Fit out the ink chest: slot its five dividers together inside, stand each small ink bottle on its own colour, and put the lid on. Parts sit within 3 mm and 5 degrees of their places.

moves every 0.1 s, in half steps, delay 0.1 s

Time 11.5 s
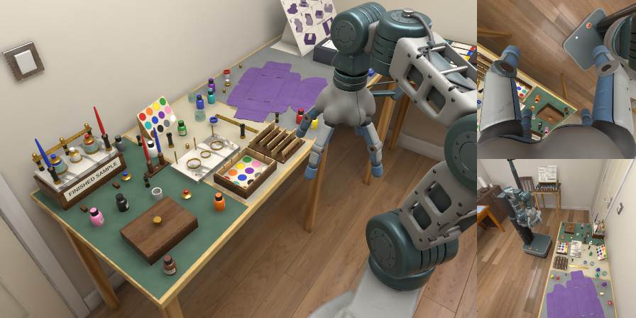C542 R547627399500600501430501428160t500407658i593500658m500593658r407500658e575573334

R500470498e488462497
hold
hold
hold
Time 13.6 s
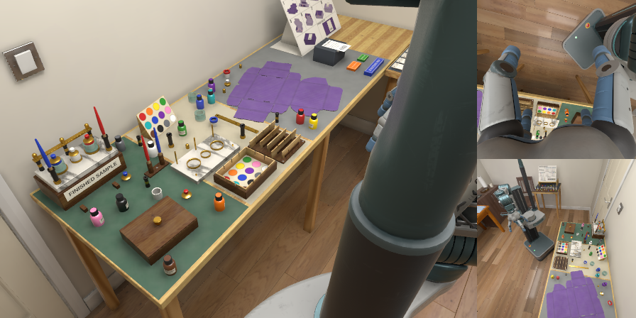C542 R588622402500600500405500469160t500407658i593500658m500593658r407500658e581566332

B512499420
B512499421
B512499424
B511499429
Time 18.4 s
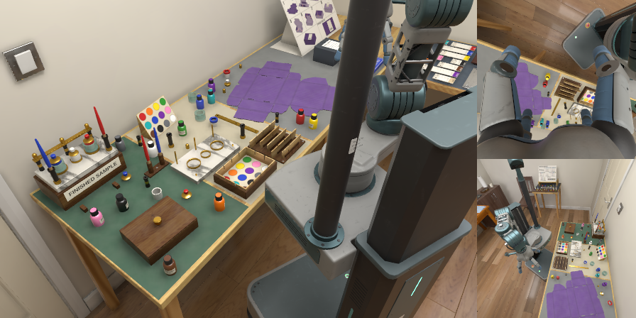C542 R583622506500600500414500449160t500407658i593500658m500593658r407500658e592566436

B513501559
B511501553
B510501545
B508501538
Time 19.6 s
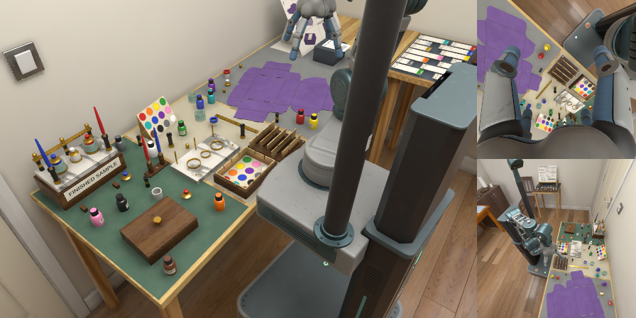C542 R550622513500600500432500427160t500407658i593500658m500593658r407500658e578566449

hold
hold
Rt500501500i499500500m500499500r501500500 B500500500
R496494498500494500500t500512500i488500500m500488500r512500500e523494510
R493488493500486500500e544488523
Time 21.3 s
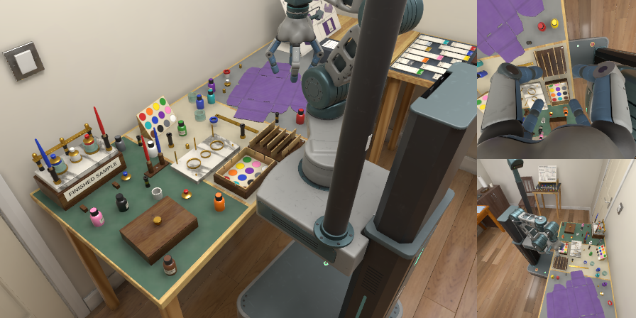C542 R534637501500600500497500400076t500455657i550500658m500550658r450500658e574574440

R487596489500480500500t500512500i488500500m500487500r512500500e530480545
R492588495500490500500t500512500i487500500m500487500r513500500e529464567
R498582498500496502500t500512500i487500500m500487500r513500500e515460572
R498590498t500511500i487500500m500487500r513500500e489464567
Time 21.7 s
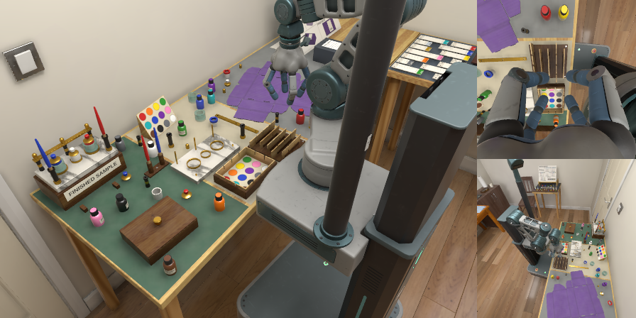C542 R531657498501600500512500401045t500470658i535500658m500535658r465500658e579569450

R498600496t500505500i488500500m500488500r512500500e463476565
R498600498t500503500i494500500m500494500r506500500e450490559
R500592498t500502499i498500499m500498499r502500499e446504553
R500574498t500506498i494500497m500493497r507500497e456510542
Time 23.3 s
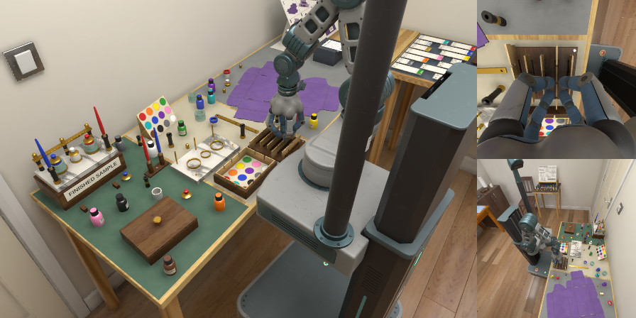C542 R531694498500600500513500401018t500482658i519500658m500519658r481500657e562568473

R500526500t500505500i495500500m500495500r505500500
R502520498
R500514500t500506500i494500500m500494500r505500500
R500508500t500506500i494500500m500494500r505500500
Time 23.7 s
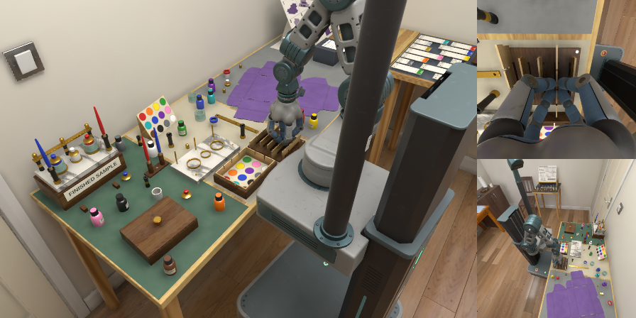C542 R531700498500600500513500401010t500486658i516500658m500515658r485500657e557570477

R500504500t500500499i499500500m500499500r505500500
Rt500505497i493500496m500493496r506500497e518516478
Rt500514492i480500488m500480488r518500489
Rt500521487i469500478m500469478r529500479
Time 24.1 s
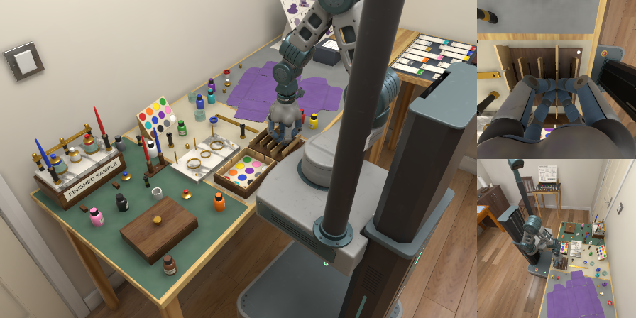C542 R531700498500600500513500401006t500488657i513500658m500513658r488500658e558572476

Rt500523485i467500475m500466475r532500476
Rt500522486i468500476r531500477
Rm500468476
R498492502
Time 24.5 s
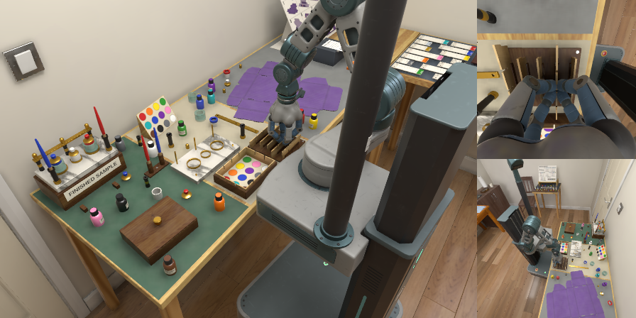C542 R531700498500600500513500401002t500490656i511500657m500511657r489500656e559573475

R498478500
R500458500
R498440500
R489432491
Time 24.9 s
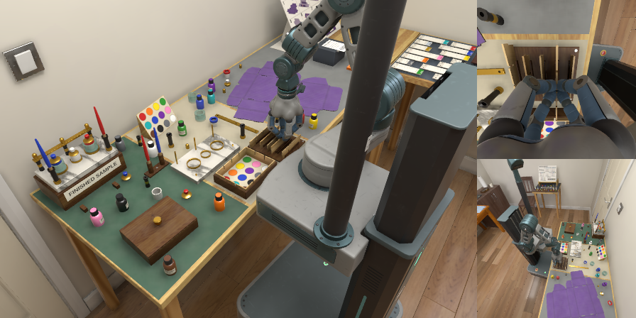C542 R531694498500600500513500401002t500490656i511500657m500511657r489500656e562570473

R474434477498500502500
R454446463496500502500
R435458449494500503500
R422472438494500503500
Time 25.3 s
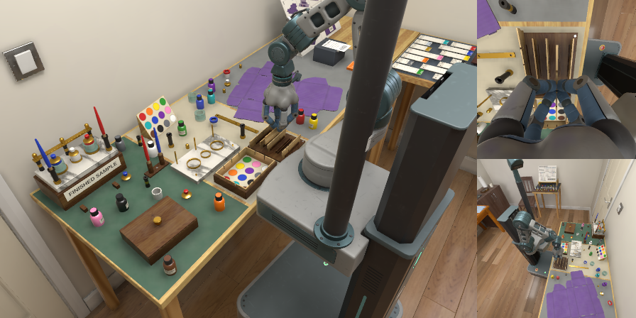C542 R524681492498600499513499401002t500490656i511500657m500511657r489500656e569566466

R420484436494500503500
R418494435493500505500e460506502
R418504435493500505500e452510501
R428516438493500505500
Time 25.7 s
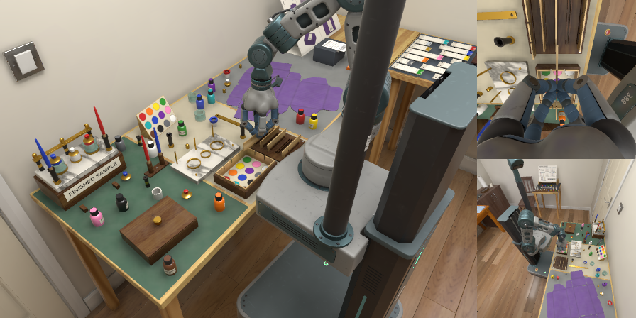C542 R506678478495600494513495401002t500490656i511500657m500511657r489500656e564566465

R437530449493500505500
R453536465
R476538479
R491530491
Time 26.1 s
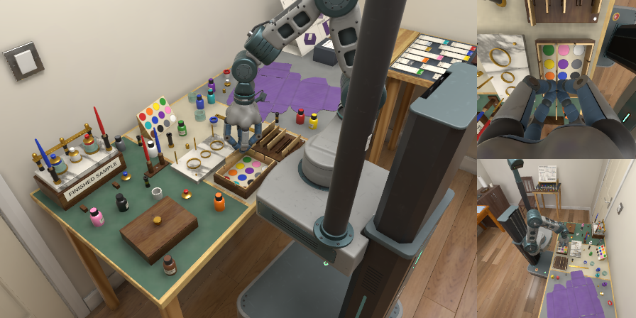C542 R494684468493599491513492401002t500490656i511500657m500511657r489500656e551569467

R498520498
R500512500
R500508502
hold
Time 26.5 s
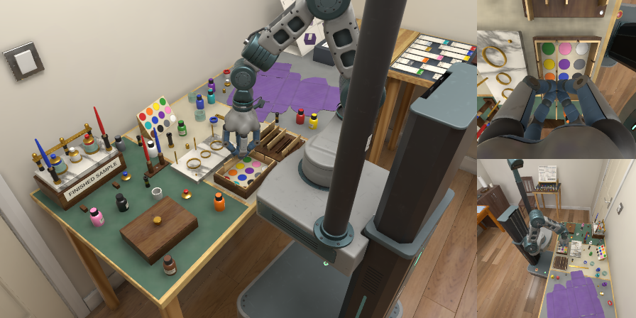C542 R494688467493599491513492401002t500490656i511500657m500511657r489500656e547571467

hold
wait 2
R502504500498498498500
R502506500496498496500
R500512500498498496500
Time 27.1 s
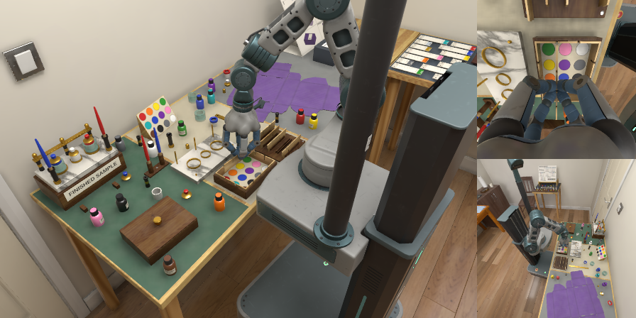C542 R494689467493599490513491401002t500490656i511500657m500511657r489500656e546571468

R498514500
R498516500
R500516500
R500516500
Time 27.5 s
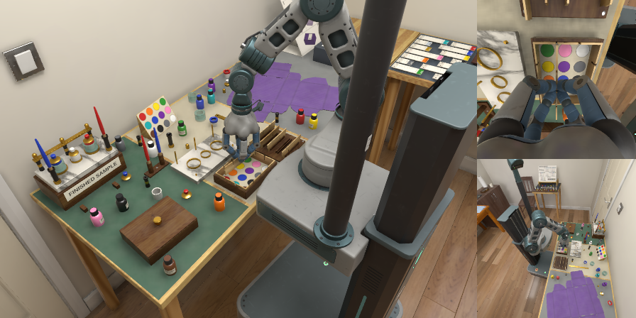C542 R494692467495599490514490401002t500490656i511500657m500511657r489500656e543572468

R500514502
R502512502t500521487m501468476r531500476
R504508504
R504506504
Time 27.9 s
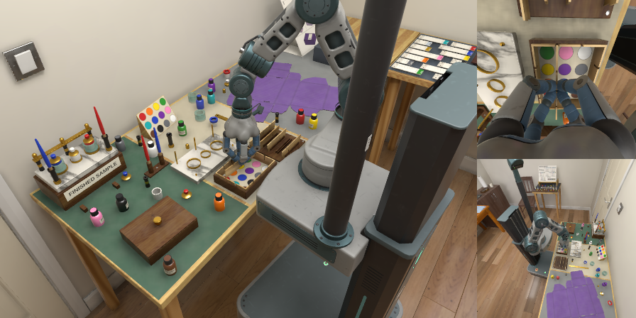C542 R494695468495599490514490401002t500490656i511500657m500511657r489500656e541574469

R504506504
R502508502504500496500
R500510500509500493500
R498508496509500493500
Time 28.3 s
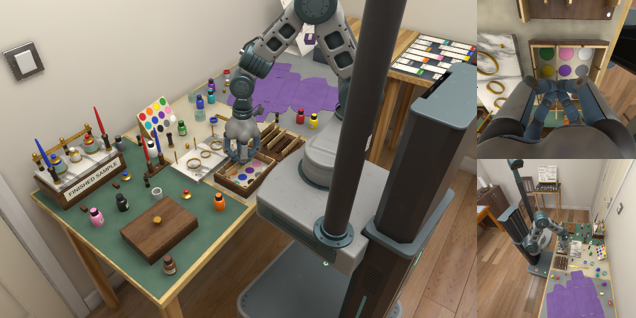C542 R494696468496600491514492401002t500490656i511500656m500511657r489500656e540574469

R498508496509500493500
R498510496509500493500
R498510498507500495500
R498512498504500496500
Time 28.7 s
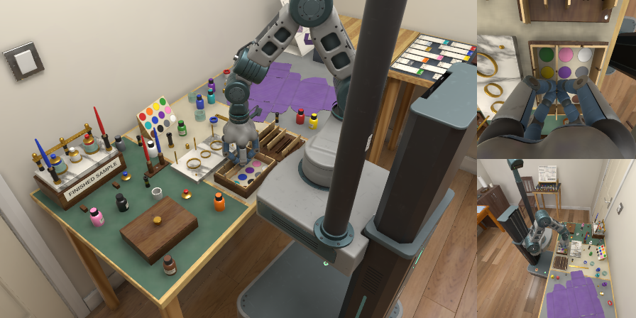C542 R494698468501600497514497401002t500490656i511500656m500511657r489500656e537575467

R498514498
R498516498
R498516498
R500512498
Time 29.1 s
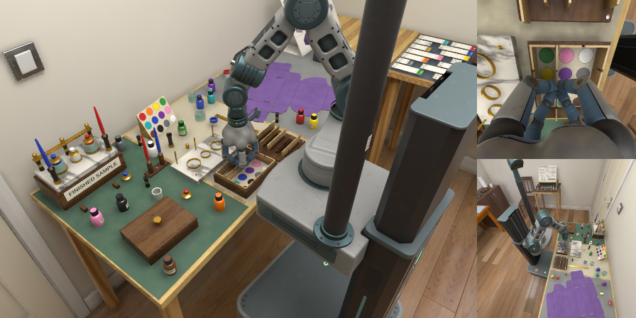C542 R494700468503600499514499401002t500490656i511500656m500511656r489500656e534576466

R500510498
R500508498e500508496
hold
hold
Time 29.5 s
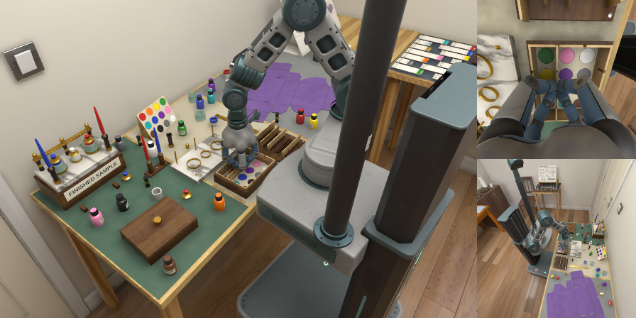C542 R494701468503600499514499401002t500490656i511500656m500511656r489500656e533577466

hold
R500502498t500511494i483500490m501483490r517500490
R500500498t500499500i499500500m500499500r499500500
Rt500498500i502500500m500502500r498500500
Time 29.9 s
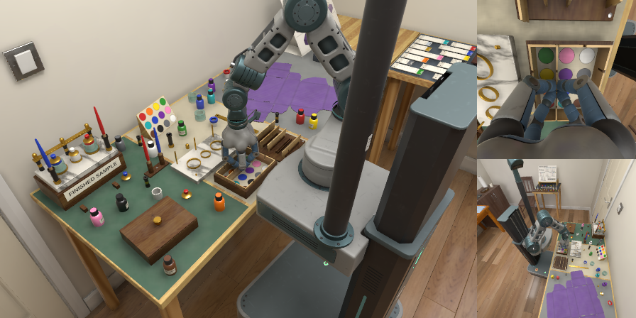C542 R494701467503600500514499401003t500489657i512500657m500511657r489500656e534577466

R500500498t500496500i504500500m500504500r496500500
Rt500494500i506500500m500506500r495500500
Rt500494500i506500500m500506500r494500500
hold
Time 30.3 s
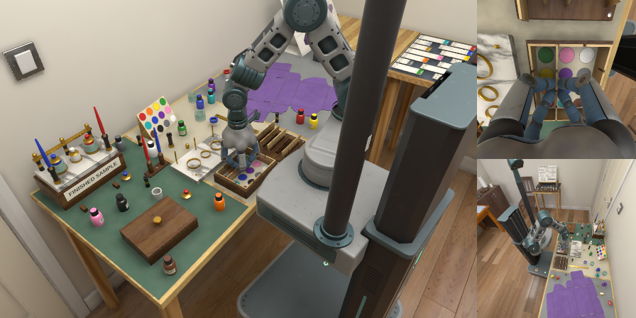C542 R494701467503600499514499401014t500483657i517500657m500517657r484500657e534577466

Ri502500500m500502500r498500500
R498496500
R500484500
R500468502
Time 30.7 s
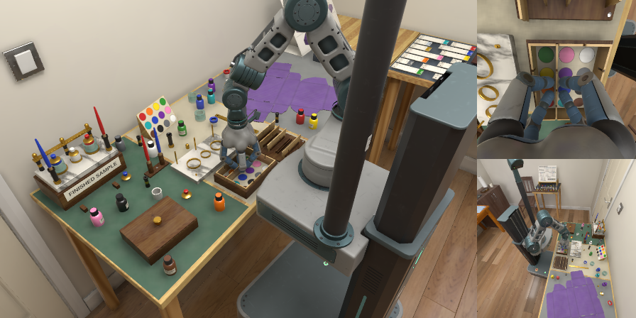C542 R494700467503600499514499401020t500480657i520500657m500520657r481500657e534577466

R505448509
R510436521
R521442548t500500501r500500501
R532454576500500502500t500499500
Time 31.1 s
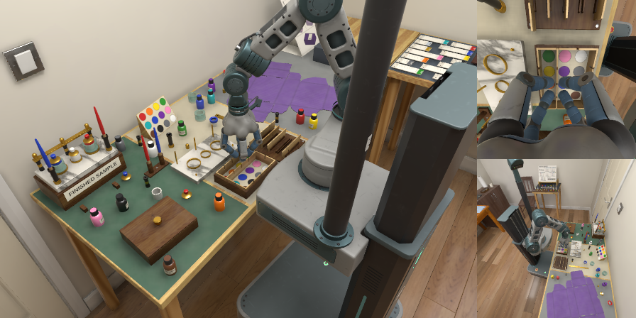C542 R495689471502600499514499401020t500480657i520500657m500520657r481500657e542572466

R541470593t500503499i495500498m500495498r505500498
R546482599t500501500i501500500m500501500r501500500
R546496601500500500500t500503499i496500498m500496498r505500498
R544506601t500505498i492500497m500492497r508500497
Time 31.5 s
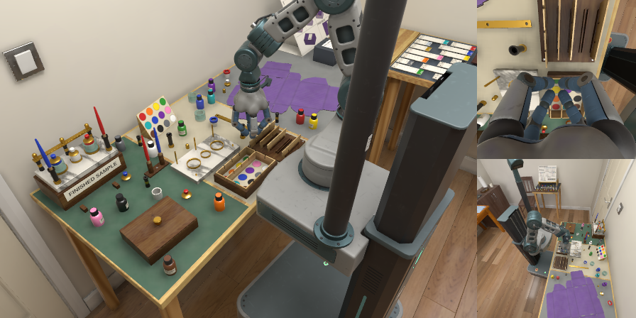C542 R504683490501600499514499401017t500482657i518500656m500518656r483500657e552569471

R541522593502502502500t500499501i501500501m500501501r498500501e507518531
R534534580
R525540553
R511540529
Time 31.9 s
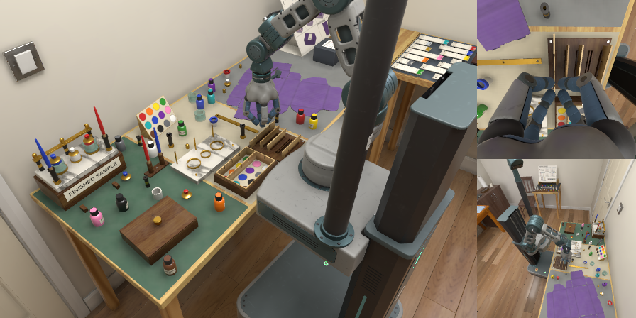C542 R512688509500600499513499401017t500482657i518500657m500517657r483500657e554572478

R503532510
R502520502
R500510500
R500506498
